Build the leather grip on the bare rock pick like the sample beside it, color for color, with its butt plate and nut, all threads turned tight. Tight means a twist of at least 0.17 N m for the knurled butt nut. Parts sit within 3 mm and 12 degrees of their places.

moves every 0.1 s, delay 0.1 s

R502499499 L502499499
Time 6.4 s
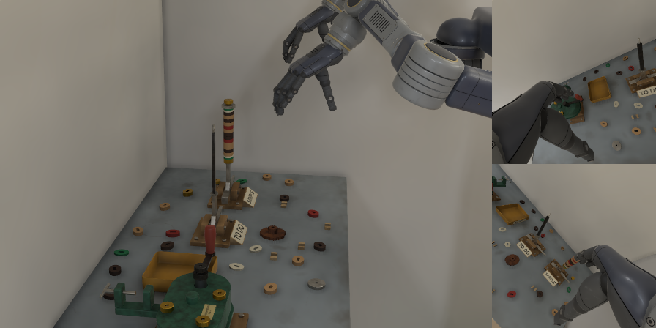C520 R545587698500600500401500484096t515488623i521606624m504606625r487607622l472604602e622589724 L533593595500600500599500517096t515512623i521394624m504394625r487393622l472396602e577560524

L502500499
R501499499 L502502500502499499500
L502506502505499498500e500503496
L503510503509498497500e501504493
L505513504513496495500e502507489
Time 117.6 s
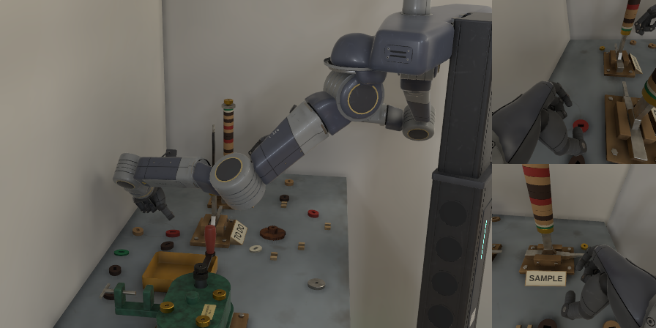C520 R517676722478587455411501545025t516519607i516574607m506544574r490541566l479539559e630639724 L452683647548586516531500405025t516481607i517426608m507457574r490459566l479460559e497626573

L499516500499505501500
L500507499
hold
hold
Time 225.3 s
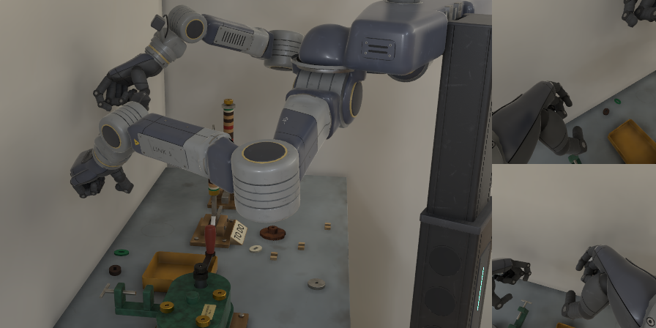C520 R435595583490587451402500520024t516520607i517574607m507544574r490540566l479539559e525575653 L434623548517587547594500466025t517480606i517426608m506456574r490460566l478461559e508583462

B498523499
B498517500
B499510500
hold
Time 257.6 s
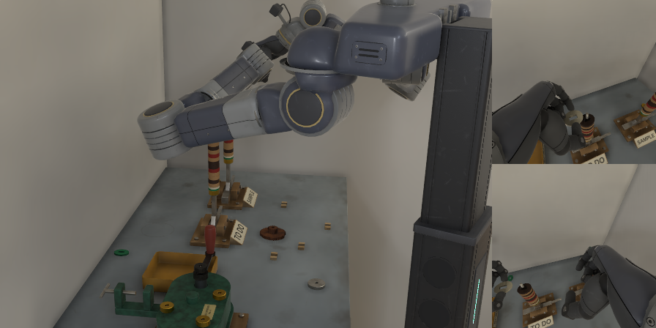C520 R502599676465586464429500571024t516520607i517574607m507544574r490540566l479539559e607596677 L482617644508587549599500484014t517474606i518435608m507456566r490459559l478459554e465592551

L500501514500499499500
L500503512
L500506506500499500500
L500509501e501502501
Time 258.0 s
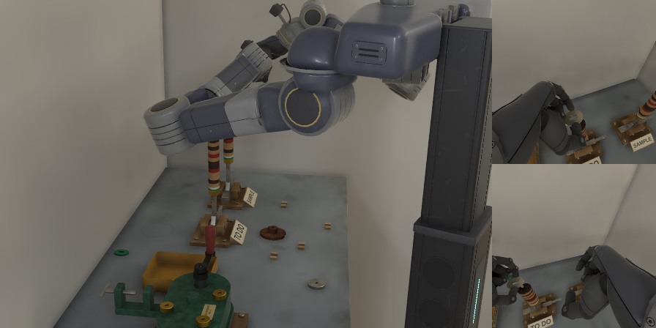C520 R502599676465586464429500571024t516520607i517574607m507544574r490540566l479539559e607596677 L482618651508587549599499485014t517474606i518435608m507456566r490459559l478459554e468592555

L500511499e500503499
L500511499e500505497
L501512498e501506498
L501511499
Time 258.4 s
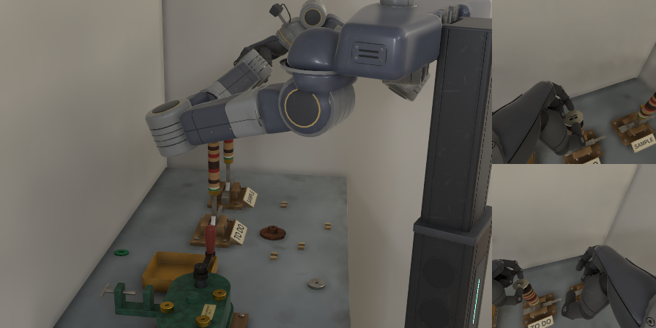C520 R502599676465586464429500571024t516520607i517574607m507544574r490540566l479539559e607596677 L482623651508587549599500486014t517474606i518435608m507456566r490459559l478459554e468594554

L501511499
L501510498
L501507498i501505498
L501504498t500498499
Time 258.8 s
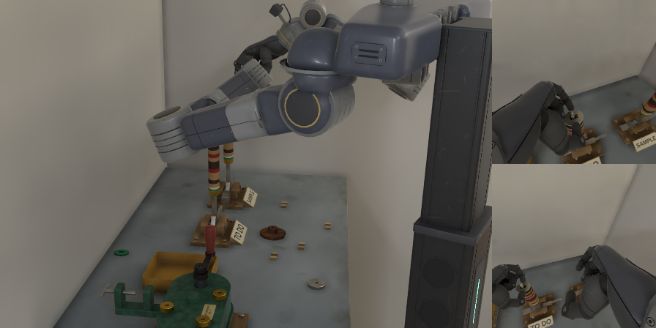C520 R502599676465586464429500571024t516520607i517574607m507544574r490540566l479539559e607596677 L482628651507587549599500486014t517474606i518435608m507456566r490459559l478459554e468597553

Lt500499499
hold
L501500499
Li500505498
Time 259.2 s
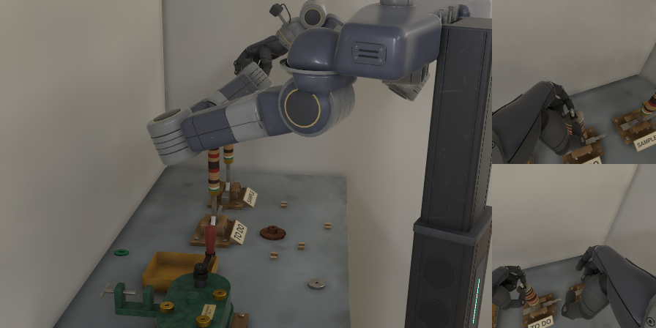C520 R502599676465586464429500571024t516520607i517574607m507544574r490540566l479539559e607596677 L481629651507587549599500486014t517474606i518435608m507456566r490459559l478459554e468597553

Li500504499
Lt500499500i500501500
Lt500501500i500499500
Lt500503500i500498500
Lt500504500i500496500
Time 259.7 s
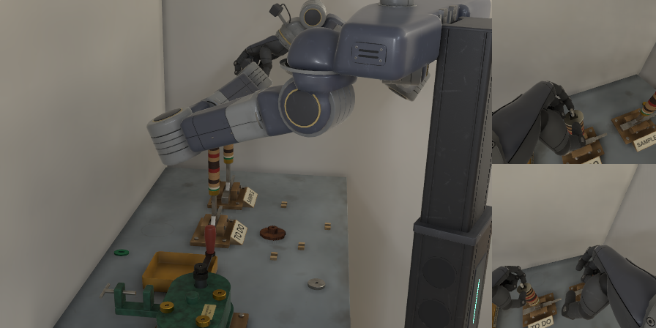C520 R502599676465586464429500571024t516520607i517574607m507544574r490540566l479539559e607596677 L482629651508587549599500485014t517474606i518434608m507456566r490459559l478459554e469597553

Lt500505500i500495500
Lt499504500i499492500m500501504r500500502l500500502
Li499495500m500501505r500500503
Lm500500506r500500503
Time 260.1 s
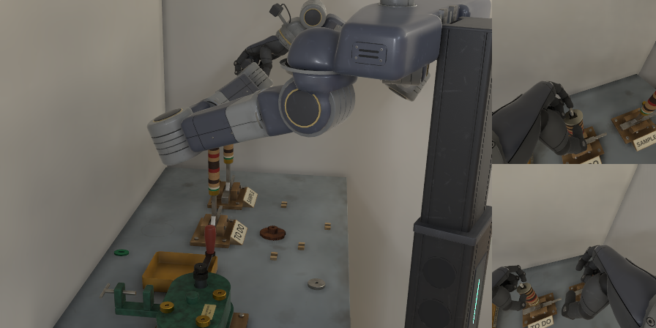C520 R502599676465586464429500571024t516520607i517574607m507544574r490540566l479539559e607596677 L482629651508587549599500485023t517480606i517427608m507457568r490459560l478459555e469597553

Ll500500502
Lm500500503r500500502
L500497497r500500502
L500495495l500500501
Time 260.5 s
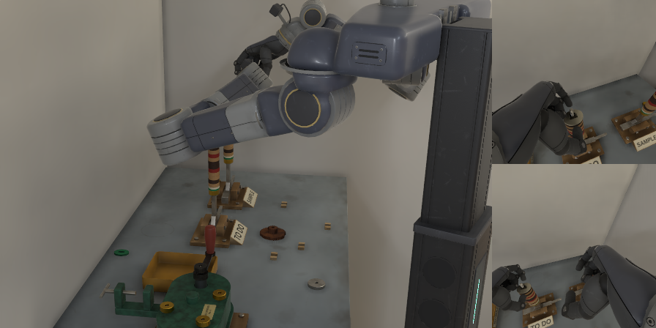C520 R502599676465586464429500571024t516520607i517574607m507544574r490540566l479539559e607596677 L482629651508587549599500486025t516481606i517426608m507456573r490459563l478459557e469597553

L498492491r500500502
L496490486r500501501
L490491478501501500500r500501501l501502502e490498479
L483495471501502500500r500501501e487500467
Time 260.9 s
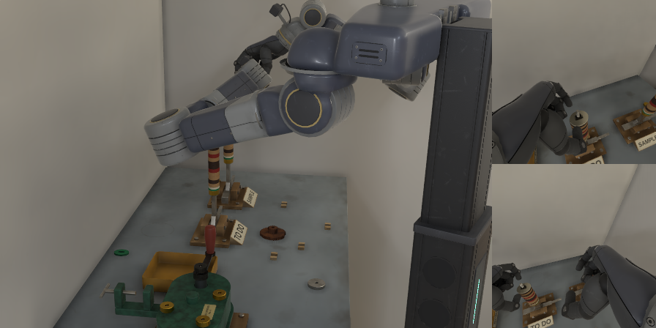C520 R502599676465586464429500571024t516520607i517574607m507544574r490540566l479539559e607596677 L481626648507587549599500486024t516481606i517426608m507457574r490459565l478459558e467597551

L476501463500503500500l501501501e488504457
L472506458500504500500e491509447
L470508455500504500500e495508442
L471509454500503500500e500507442
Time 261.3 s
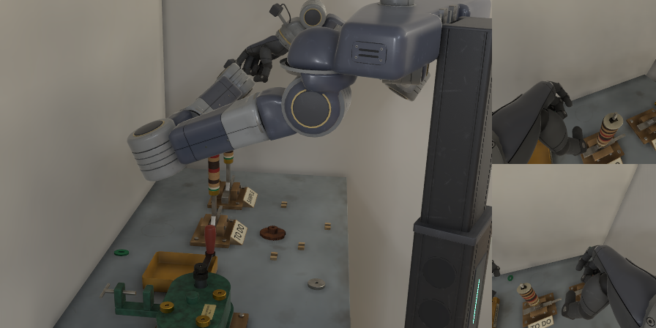C520 R502599676465586464429500571024t516520607i517574607m507544574r490540566l479539559e607596677 L471626633509586549598500481024t516481606i517426608m507457574r490460566l479461559e462598532

L472508453e505506442
L473508452500501500500e510504442
L474507452e514502444
L474506453500501500500e517499447
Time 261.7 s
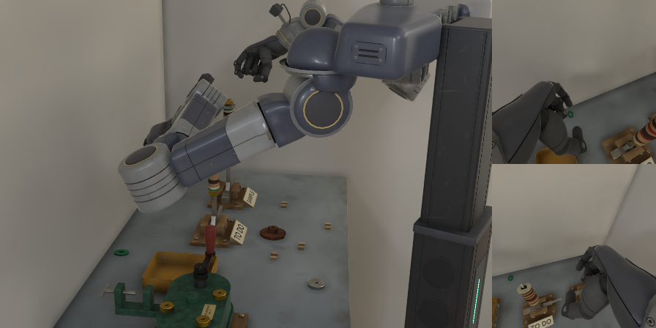C520 R502599676465586464429500571024t516520607i517574607m507544574r490540566l479539559e607596677 L456630610511586549598500478024t516481606i517426608m507457574r490460566l479461559e465601499

L475504457500502500500e518496453
L478502464500503500500e517494462
L484501475e511492476
L490500485500501500500e506494487
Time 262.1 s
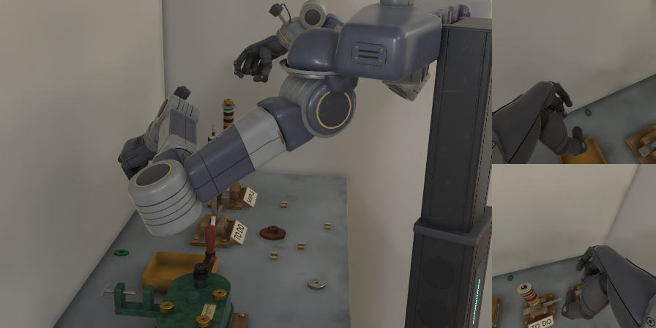C520 R502598676465586464429500571024t516520607i517574607m507544574r490540566l479539559e607596677 L446632593513586549597500475024t516481606i517426608m507457574r490460566l479461559e472599482

L496499493
hold
hold
hold
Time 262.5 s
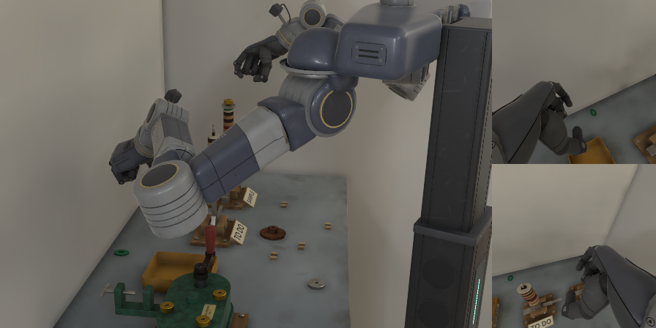C520 R502599676465586464429500571024t516520607i517574607m507544574r490540566l479539559e607596677 L444632591513586549597500474024t516481606i517426608m507457574r490460566l479461559e473598480

hold
hold
L501500500
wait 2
L501500500500501500500
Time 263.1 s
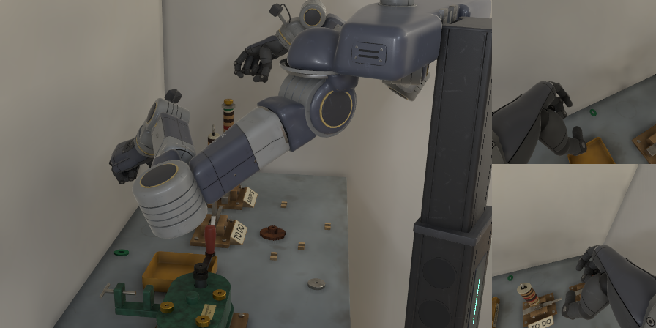C520 R502599676465586464429500571024t516520607i517574607m507544574r490540566l479539559e607596677 L444632591513586549597500474024t516481606i517426608m507457574r490460566l479461559e473598481

hold
B500499501
B501497508
L501499499 B501494522
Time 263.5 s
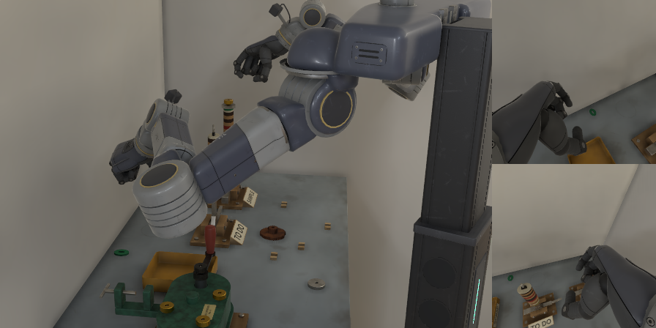C520 R502599676465587464429500571024t516520607i517574607m507544574r490540566l479539559e607596677 L444632591513586549597500474024t516481606i517426608m507457574r490460566l479461559e473598481

B502490539
B504486552
B505483561
B505482566
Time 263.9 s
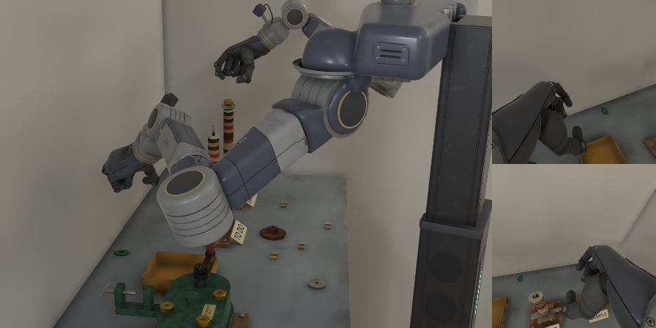C520 R486598669471586459419500559024t516520607i517574607m507544574r490540566l479539559e589596686 L442632576506586550599500489024t516481606i517426608m507457574r490460566l479461559e487598472

B505482568
B505483565
B504484558
B503487547
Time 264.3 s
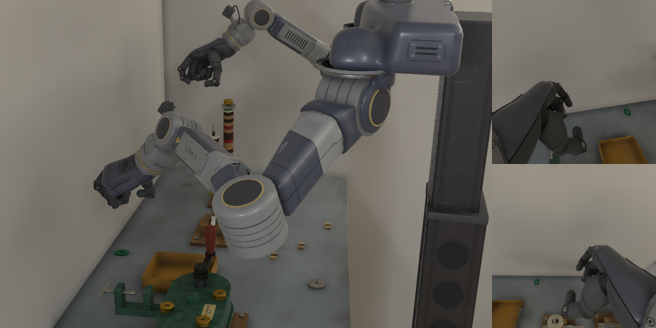C520 R467599657479586454409501542024t516520607i517574607m507544574r490540566l479539559e564596694 L442632557496586550600500509024t516481606i517426608m507457574r490460566l479461559e507598464

B502491534
B501496518
hold
hold
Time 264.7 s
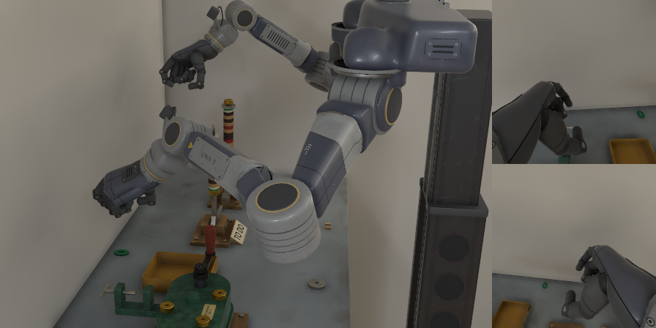C520 R461599652483586453407501536024t516520607i517574607m507544574r490540566l479539559e556596695 L443632551492586550599500515024t516481606i517426608m507457574r490460566l479461559e515598462

hold
hold
hold
R499504499500502500500
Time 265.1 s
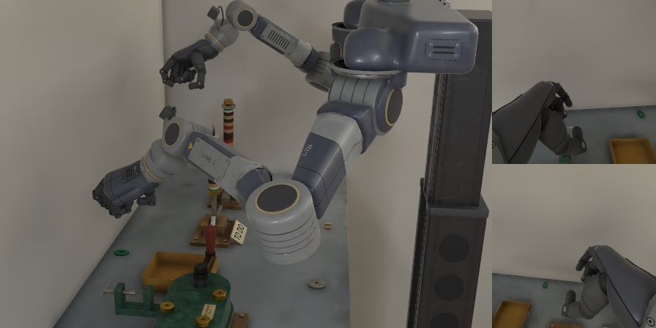C520 R461599652482587453407500536024t516520607i517574607m507544574r490540566l479539559e556596695 L443632551492586550599500515024t516481606i517426608m507457574r490460566l479461559e514598462

R496509497500504500500
R491517494500508500500
R487525492500512500500
R483532490500515500500
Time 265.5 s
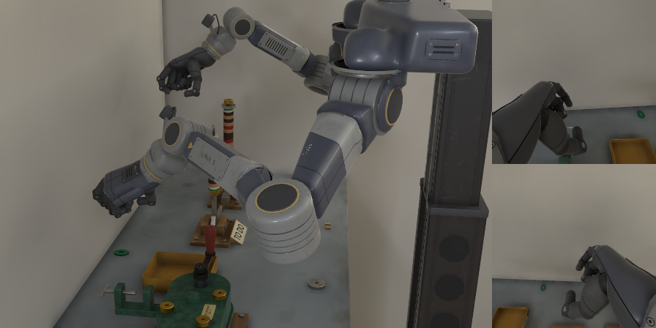C520 R458604650478586455410501544024t516520607i517574607m507544574r490540566l479539559e555598694 L443632551492586550599500515024t516481606i517426608m507457574r490460566l479461559e514598462

R481537489501517500500e483516489
R481540486501518501500e480517486
R481541484500519501500e477520482
R483542482500519500500e475522478
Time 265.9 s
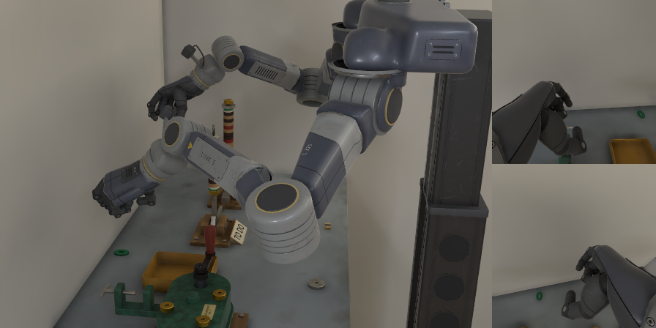C520 R449621645467586462424500566024t516520607i517574607m507544574r490540566l479539559e548606690 L443632551492586550599500515024t516481606i517426608m507457574r490460566l479461559e514598462

R485543479501518500500e474522475
R486544477501518500500e474522472
R486544476500518501500e474520468
R486544476500518501500e474517466
